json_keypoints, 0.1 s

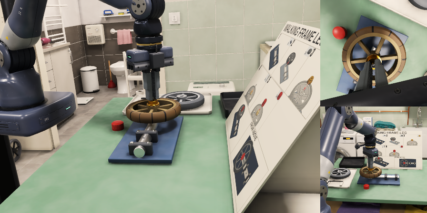R 579 -89 952, -2 1 -100, 65 76 -1, 9. Base. Camera 869 -825 1170, -33 89 -30, 94 32 -7
{"arm": {"points": [582.2, -89.4, 1071.9, 570.1, -99.6, 952.1, 588.8, -77.9, 951.8]}, "base": [0.0, 0.0, 0.000]}

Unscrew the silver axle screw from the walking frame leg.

{"arm": {"points": [581.9, -89.7, 1072.1, 575.0, -98.0, 952.2, 583.4, -79.9, 952.1]}}
